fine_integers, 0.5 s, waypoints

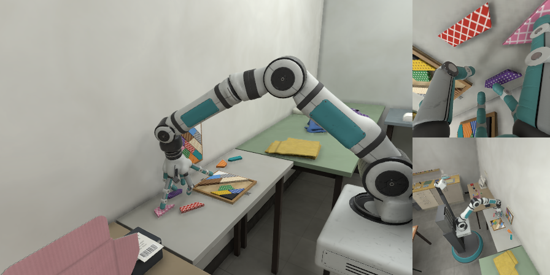R 675 98 34, 2 -24 -97, 97 -23 8, 49, tips 0 -33 146, 113 -37 128, 19 26 146, -19 26 146, -112 -36 130. Base. Camera 48 778 542, 57 -76 -32, -81 -59 -4
67490,9793,3430,23102,18052,-1996,4888,0,-3257,14628,11339,-3695,12836,1909,2614,14636,-1887,2632,14643,-11163,-3632,13032,0,0,0

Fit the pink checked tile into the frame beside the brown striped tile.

67391,8234,4830,23335,18251,-1716,4901,0,-3265,14626,11140,-3595,13036,1925,2618,14632,-1885,2649,14639,-11324,-3639,12864,-23,23,2
